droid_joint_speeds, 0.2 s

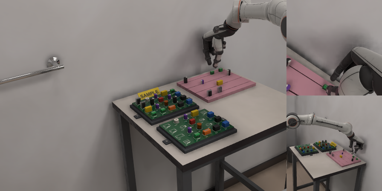R joints 18 42 59 7 49 -43, 849 -188 73, 5 1 -100, 100 3 5, 4, tips 22 48 176, 23 85 179, 9 62 105, -14 57 94, -30 55 84. Torso joints 348. Base. Camera -331 739 654, 81 -39 -44, -46 -88 -8

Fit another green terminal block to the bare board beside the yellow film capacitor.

[0.00, 0.03, 0.11, 0.10, -0.15, -0.02, 0.97, 0.000, 0.000, 0.000, 0.000, 0.000, 0.000, 0.000, 0.000, 0.000, 0.000, 0.000, 0.000, 0.000, 0.000, 0.000, 0.000, 0.000, 0.000, 0.00]
